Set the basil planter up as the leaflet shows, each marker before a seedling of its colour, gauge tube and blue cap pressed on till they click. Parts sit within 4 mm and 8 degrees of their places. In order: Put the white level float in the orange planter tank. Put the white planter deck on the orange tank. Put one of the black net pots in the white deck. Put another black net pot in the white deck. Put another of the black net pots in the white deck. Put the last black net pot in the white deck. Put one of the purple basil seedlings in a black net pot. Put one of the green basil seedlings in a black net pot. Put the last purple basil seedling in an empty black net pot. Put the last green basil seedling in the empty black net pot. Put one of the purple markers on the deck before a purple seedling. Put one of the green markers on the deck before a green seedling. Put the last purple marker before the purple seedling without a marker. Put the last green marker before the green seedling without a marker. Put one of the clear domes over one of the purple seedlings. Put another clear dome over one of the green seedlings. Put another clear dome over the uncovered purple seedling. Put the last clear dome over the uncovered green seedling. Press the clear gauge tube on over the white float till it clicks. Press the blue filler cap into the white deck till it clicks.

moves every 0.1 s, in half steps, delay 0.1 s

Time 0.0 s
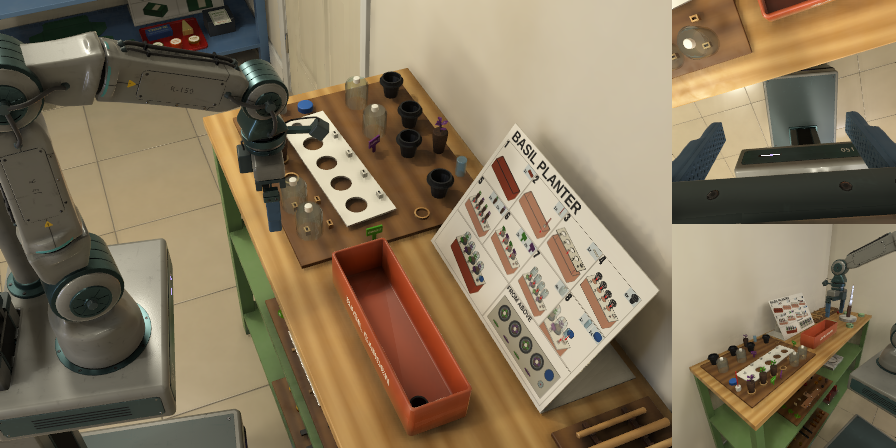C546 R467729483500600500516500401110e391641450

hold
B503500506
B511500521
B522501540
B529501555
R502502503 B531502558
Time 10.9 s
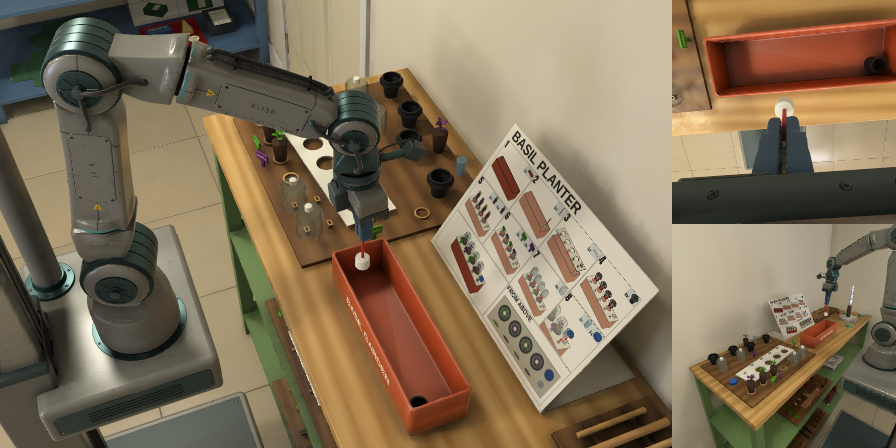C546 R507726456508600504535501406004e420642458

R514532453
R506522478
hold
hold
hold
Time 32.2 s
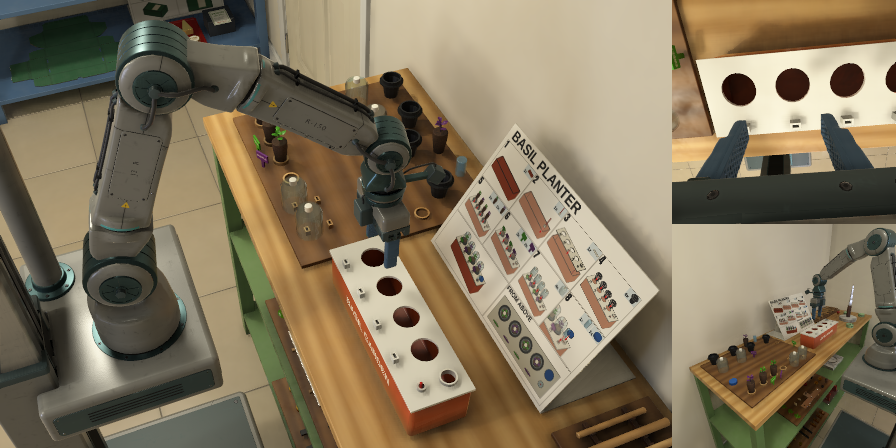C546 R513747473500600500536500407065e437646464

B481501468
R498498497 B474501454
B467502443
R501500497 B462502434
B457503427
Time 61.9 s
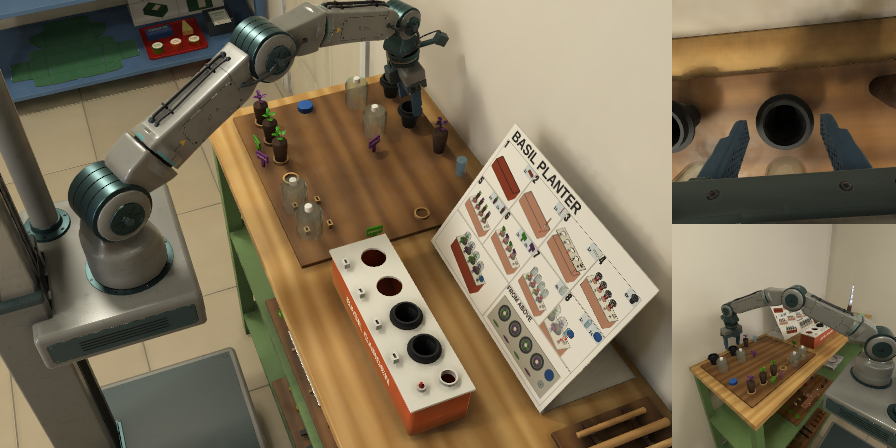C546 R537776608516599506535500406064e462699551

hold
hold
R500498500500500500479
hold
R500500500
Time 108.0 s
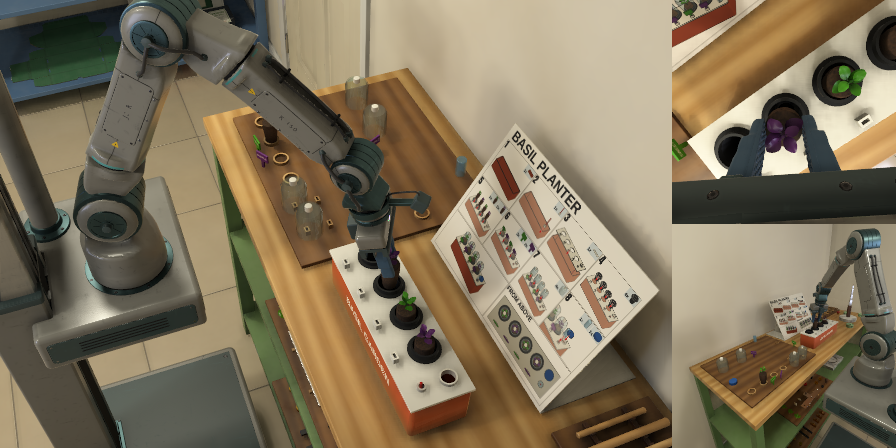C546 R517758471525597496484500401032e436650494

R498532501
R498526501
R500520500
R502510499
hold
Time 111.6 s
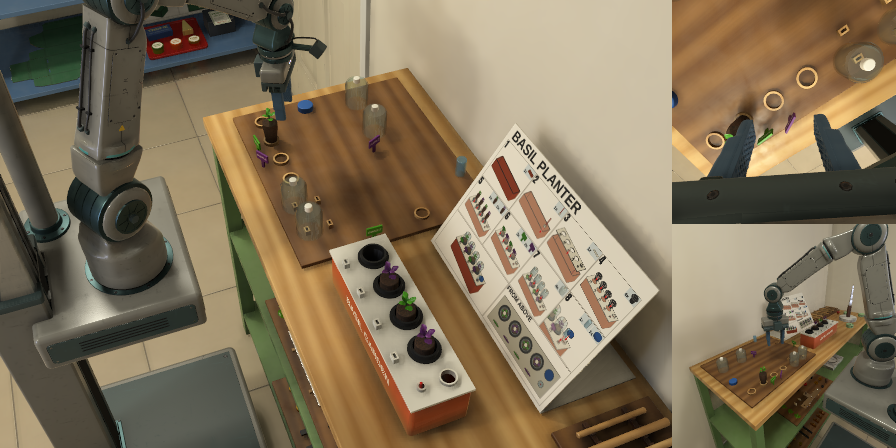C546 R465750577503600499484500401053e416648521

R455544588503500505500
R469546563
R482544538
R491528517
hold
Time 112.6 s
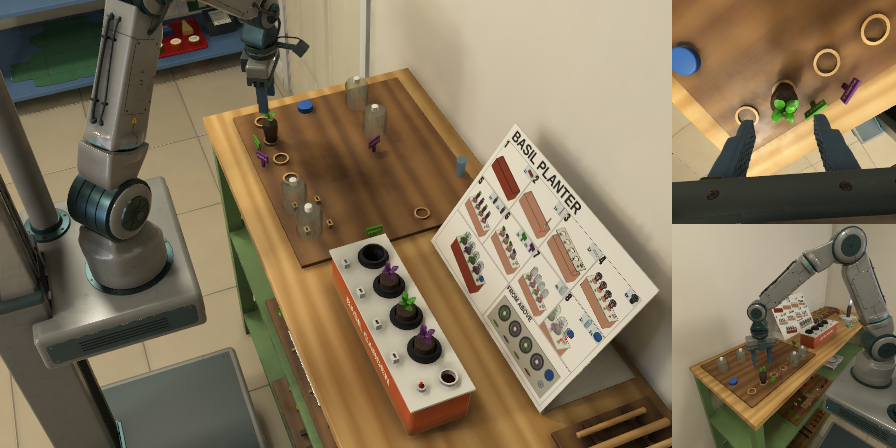C546 R457762594500600500484500401053e419653533

R502550499
R500562500
R500554500
R499542498
R500532500
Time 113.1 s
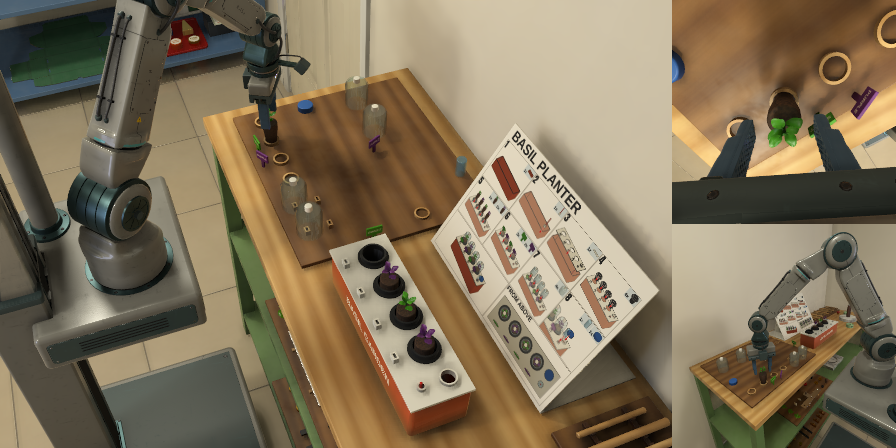C546 R457775594500600500484500401053e423657539

R500518500
R500506500
hold
R500500500500500500477
hold
hold
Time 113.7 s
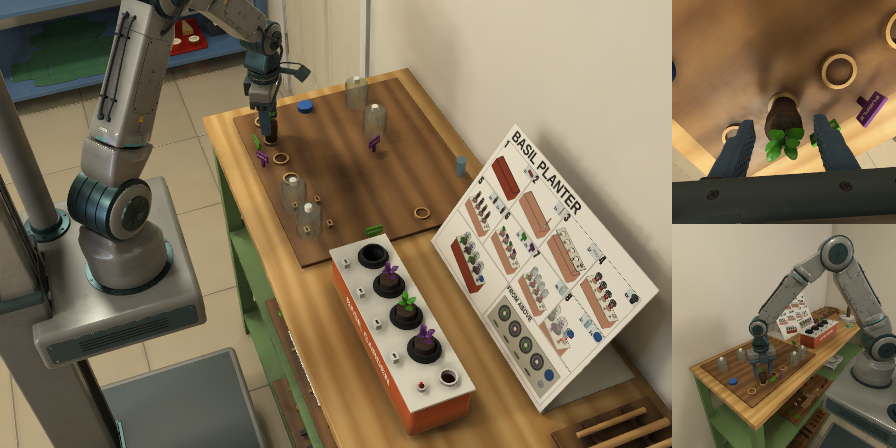C546 R457777595500600500484500401033e424658540

hold
R500494500
R501474497500500500497
R505450493
R514428476
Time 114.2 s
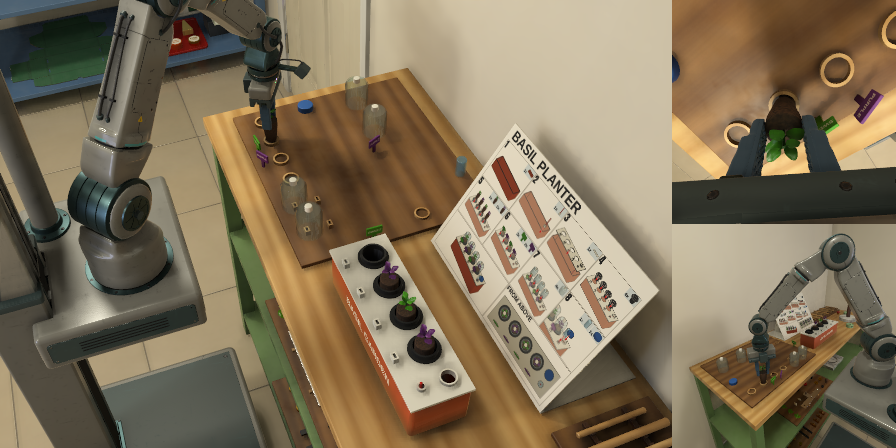C546 R457772594500600500484500401032e422656537

R524420457
R532424436
R540434424
R545446417
R546454412
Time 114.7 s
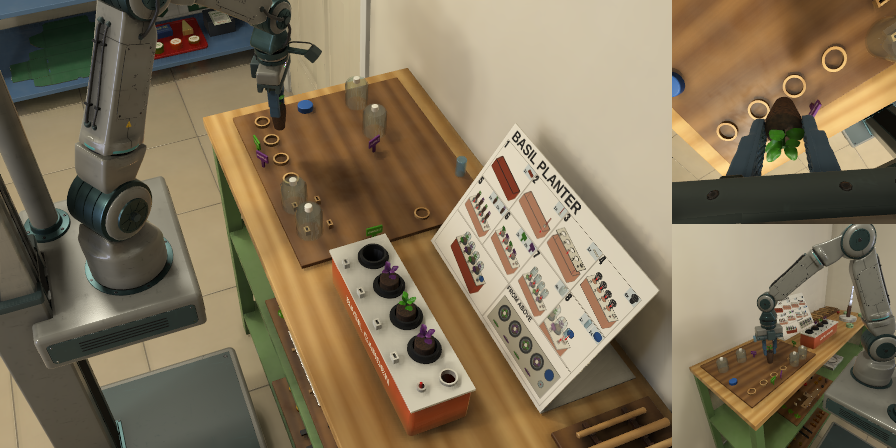C546 R466754577500600501484501401032e418648521

R547462409
R549468408
R551472407
R550476405
R549478403
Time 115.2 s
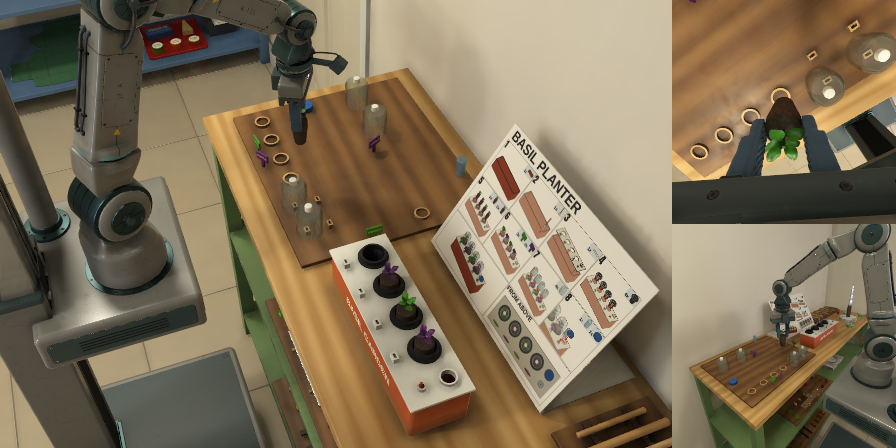C546 R478746553500600501484501401032e415645509

R550482405
R551486404
R551488404498500501500
R550492402
R550496402
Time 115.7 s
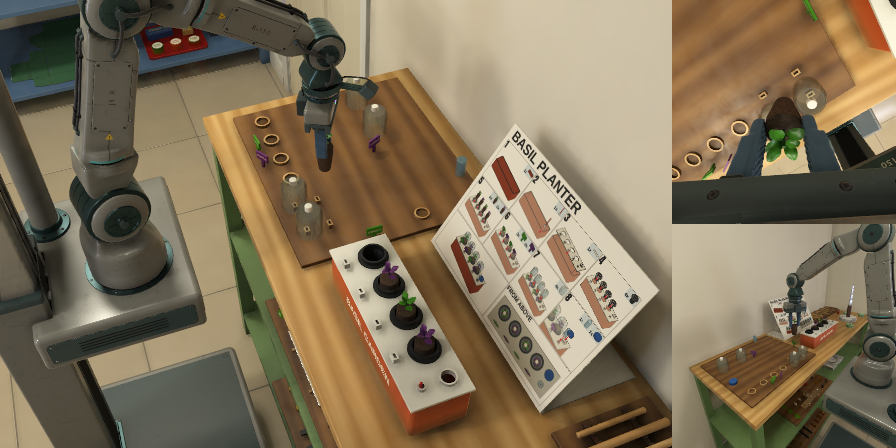C546 R491742528500600500484500401032e417644504

R552498401
R551500404
R551506404
R551514404
R550524405
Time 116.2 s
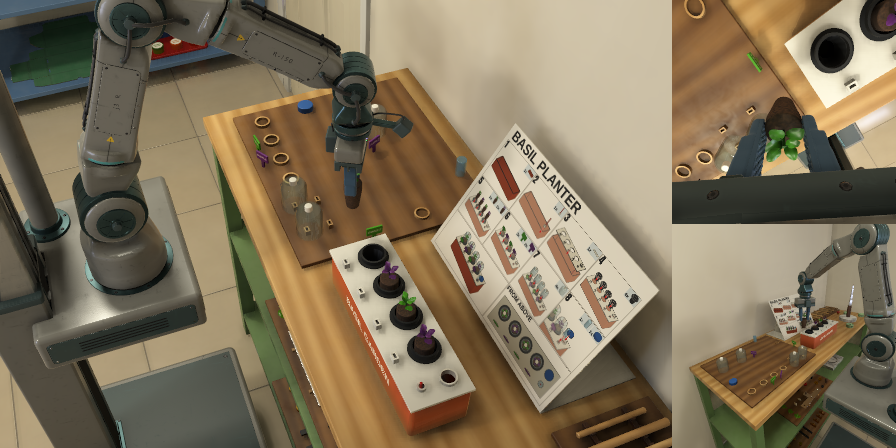C546 R504743502499600500484500401032e426647501

R545532412
R530538439
R516540468
R505526488
R501510497
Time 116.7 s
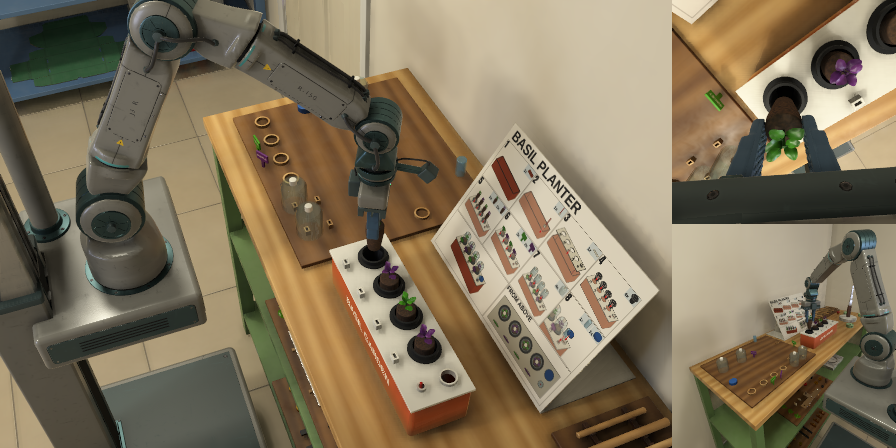C546 R511752488499600500484500401032e436650499

hold
hold
R498518501
R497538502
R498546501
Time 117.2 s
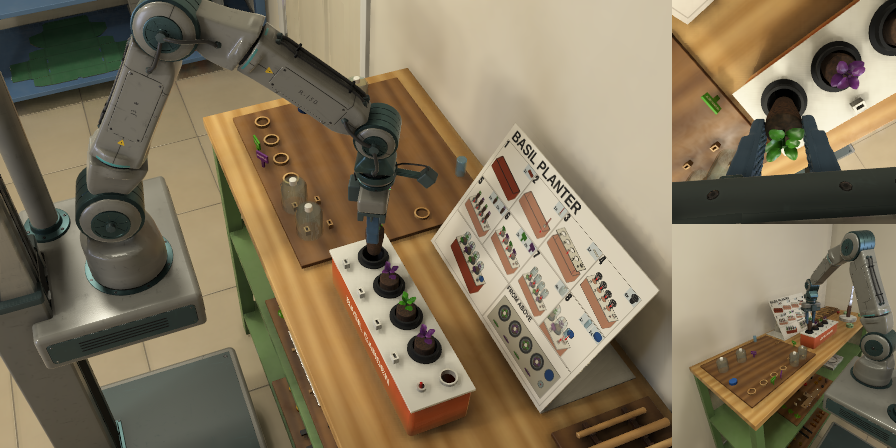C546 R511756488500600500484500401032e437651500

R500542500
R499534498
R497530499
R498526501
R500520500
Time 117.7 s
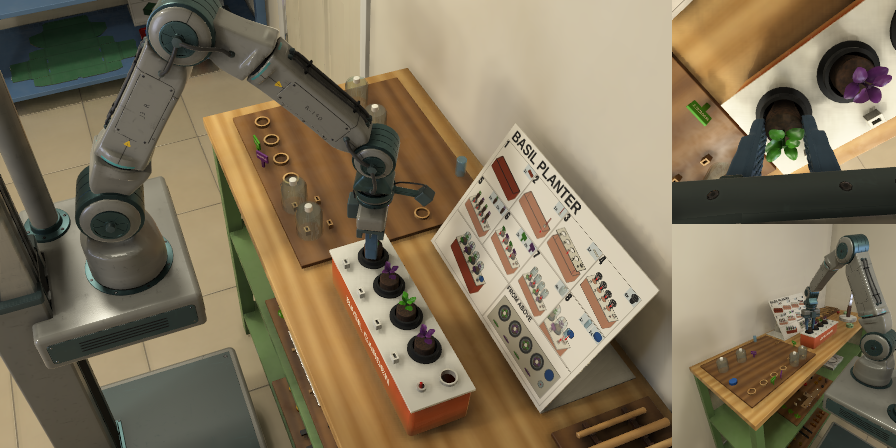C546 R510765488500600500484500401032e442654500

R500510500
R500504500
hold
hold
R500500500500500500515
hold
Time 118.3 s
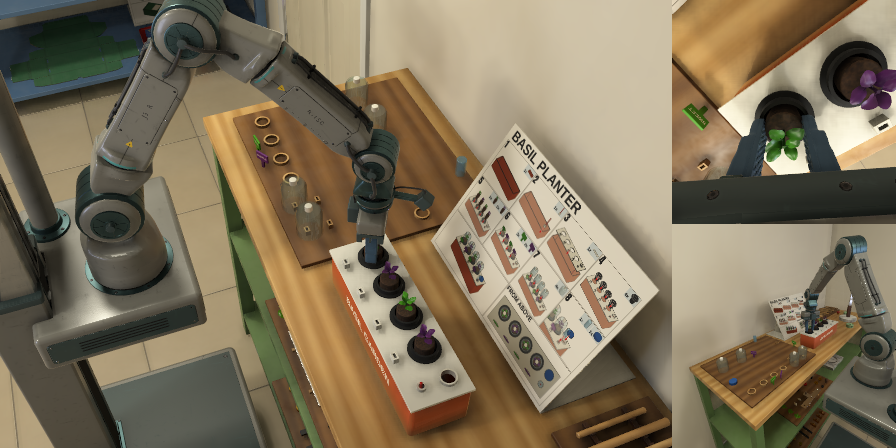C546 R511766488500600500484500401032e443654500

hold
hold
R500494500
R500472500
R501446502
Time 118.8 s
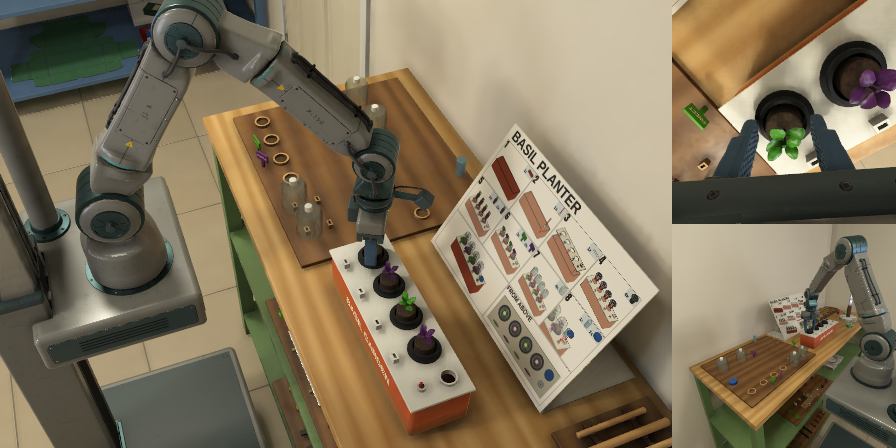C546 R511764488500600500484500401047e441653500

R501426518501502502500
R502420540501506502500
R504438571500512504500
R503462597502516508500
R503484611503520510500
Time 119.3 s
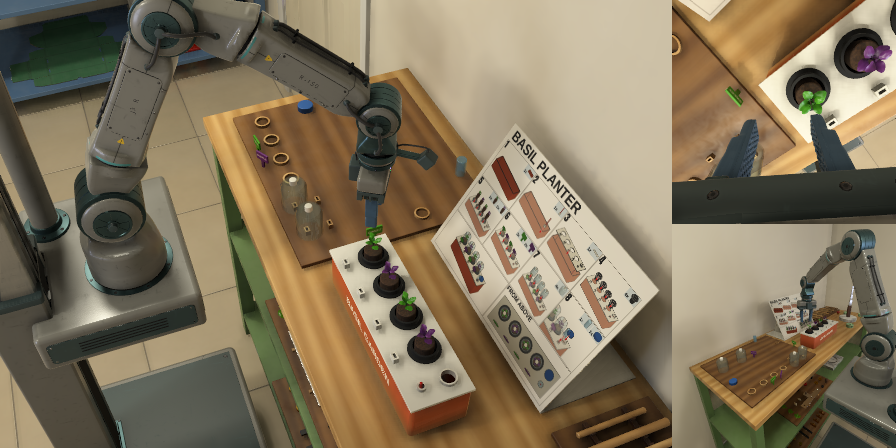C546 R511748502497600501477500403047e435650503

R505494614502520508500
R504502613502520508500
R504508613502520508503
R504512613505520509500
R503514614504520507500
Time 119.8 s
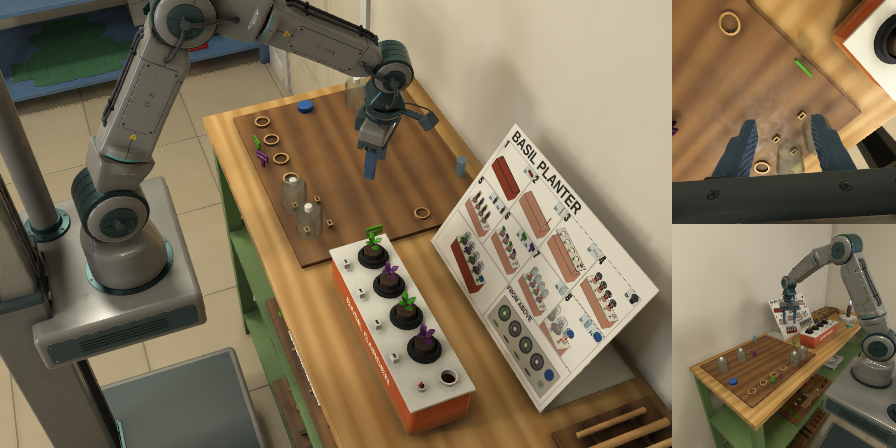C546 R513748532490599504459500409050e440655514

R504520613504520507500e523528553
R504524613504520507500
R505528610506520506500
R504532608506520506500
R503538606507520508500
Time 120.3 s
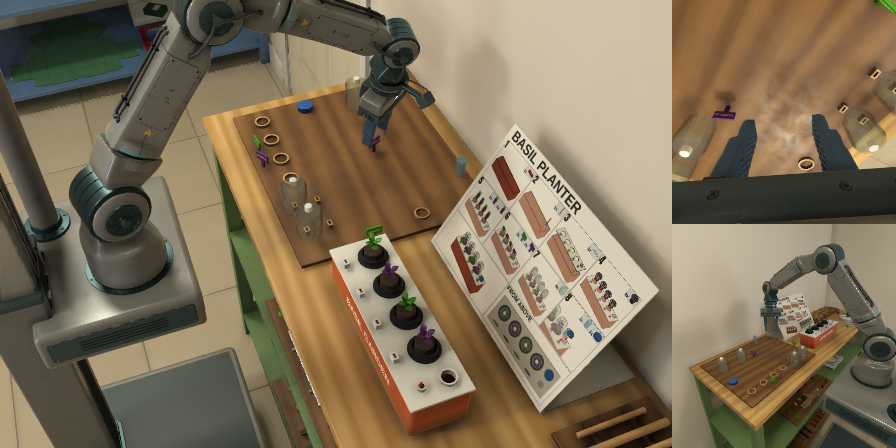C546 R514755561485598510443500418050e447664527

R505546605507520508500
R504558597506520506500
R503566581505520504500
R501566555504514502500
R502554529
